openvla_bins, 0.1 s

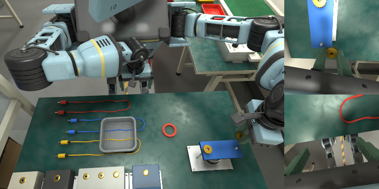R -26 -34 738, -2 55 84, -99 8 -7, 110. L 305 126 509, -3 56 83, 13 -82 55, 24. Base. Camera 644, 2 -55 -83

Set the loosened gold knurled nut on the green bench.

128 128 128 128 128 128 255 129 123 136 127 150 160 0 128 128 128
